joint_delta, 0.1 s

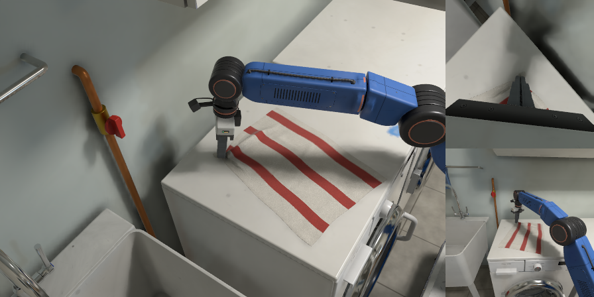R joints -26 36 48 2 87 -13, 1071 327 15, 13 10 -99, 62 -78 0, 2. Camera 494 956 939, 46 -51 -73, -81 -58 -10

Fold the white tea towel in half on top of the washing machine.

R494490496498518471500
